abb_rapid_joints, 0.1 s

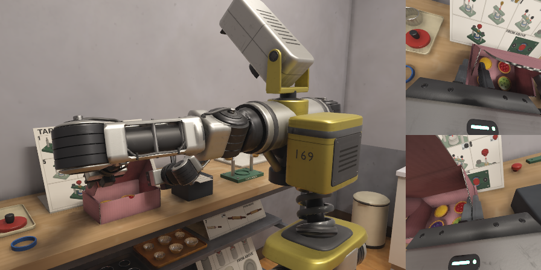R joints 83 -19 -115 82 -162 96 117, 479 147 98, 95 -3 -31, -3 -100 0, 1. L joints 112 85 -128 126 -147 42 66, 477 344 121, 79 -2 -62, -4 -100 -1, 24. Torso joints 386. Base. Camera -424 704 434, 74 -65 -18, -66 -75 0
T_ROB_R: MoveAbsJ [82.8,-18.7,-114.8,82.2,-161.7,96.0,116.6], vmax, fine, tool0;
T_ROB_R: g_MoveTo 1.1;
T_ROB_L: MoveAbsJ [111.7,85.4,-127.8,126.3,-146.5,42.4,65.6], vmax, fine, tool0;
T_ROB_L: g_MoveTo 24.0;
Set_torso [385.9];
Set_base [0.0,0.0,0.0];

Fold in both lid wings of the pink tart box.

T_ROB_R: MoveAbsJ [82.7,-18.9,-114.9,82.1,-161.7,96.2,116.7], vmax, fine, tool0;
T_ROB_R: g_MoveTo 0.4;
T_ROB_L: MoveAbsJ [111.8,85.4,-127.8,126.1,-146.0,42.2,65.2], vmax, fine, tool0;
Set_base [0.1,0.1,0.0];
